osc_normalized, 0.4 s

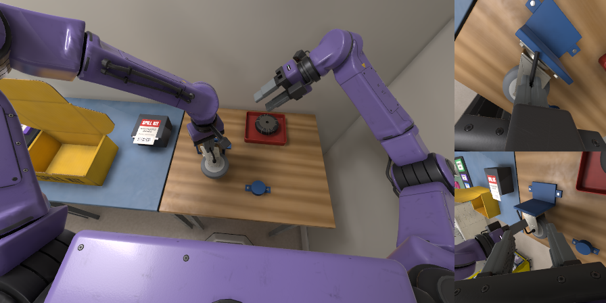R 526 -69 252, -13 69 -71, 12 -70 -71, 49. L 429 95 130, 0 0 -100, 53 -85 0, 5. Base. Head 5 60. Camera 117 6 658, 49 4 -87, 9 -100 0

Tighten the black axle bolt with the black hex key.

[0.000, 0.000, 0.000, 0.000, 0.000, 0.000, -0.03, 0.020, -0.062, -0.001, 0.002, 0.004, -0.422, 1.00, 0.000, 0.000, 0.000, 0.000, 0.000]
